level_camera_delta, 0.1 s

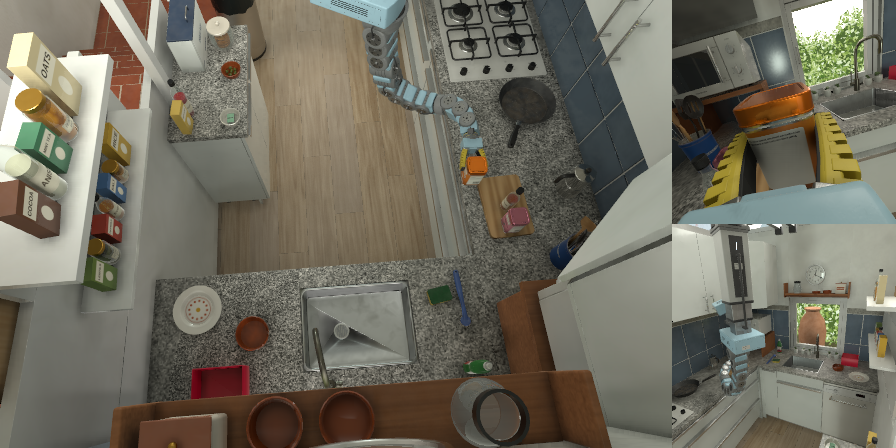R 535 1553 813, -2 -1 -100, -100 0 2, 70. Base. Camera 1806, -2 94 35, 100 2 0

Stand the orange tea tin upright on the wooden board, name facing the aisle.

R553531525501490500490 B500500500
